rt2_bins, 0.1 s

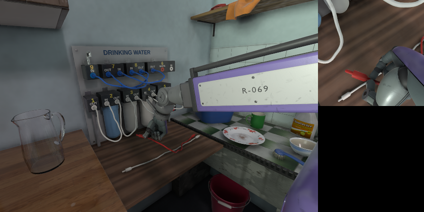R 628 85 124, 13 66 -74, 46 -70 -54, 0, tips 18 39 104, 19 55 103, 7 33 70, -8 28 64, -17 31 56. Base. Camera 128 370 462, 77 -56 -31, -60 -80 -3

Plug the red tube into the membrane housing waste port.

0 129 116 139 138 135 114 255 128 128 128 128 128 128 128 128 128 128 128 128 128 128 128 128 128 128
